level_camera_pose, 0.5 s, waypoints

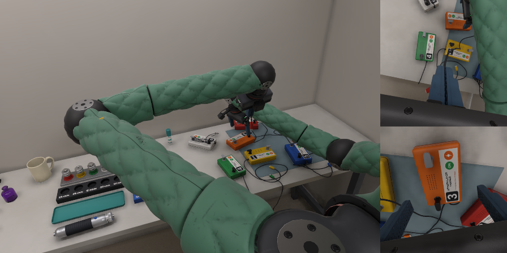R 192 753 1121, 18 97 13, -59 0 81, 102. L 179 502 846, -3 89 46, 95 -12 30, 1. Camera 845, -4 54 84, 100 8 0
R548688530518597513441500581102 L545625461497589546595488530001

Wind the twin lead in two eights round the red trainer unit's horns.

R554686536505599516416496554102 L545625462497589546594488531000
